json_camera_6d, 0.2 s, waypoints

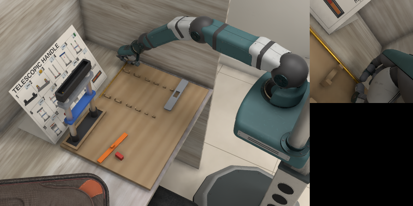R -129 -193 1977, 7 48 87, -88 -38 28, 0, tips 18 37 105, 18 59 107, 6 44 66. Base. Camera 1456, 1 -62 -79
{"arm": {"position": [-0.129, -0.193, 1.977], "rotation": [-0.463, 0.789, -0.403, -0.883, -0.377, 0.279], "gripper": 0.000, "thumb": [0.018, 0.037, 0.105], "index": [0.018, 0.059, 0.107], "middle": [0.006, 0.044, 0.066]}, "base": [0.000, 0.000, 0.000]}

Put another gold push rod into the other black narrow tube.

{"arm": {"position": [-0.127, -0.194, 1.975], "rotation": [-0.463, 0.786, -0.409, -0.883, -0.374, 0.282], "gripper": 0.005, "thumb": [0.017, 0.032, 0.106], "index": [0.018, 0.062, 0.108], "middle": [0.006, 0.044, 0.070]}, "base": [0.000, 0.000, 0.000]}
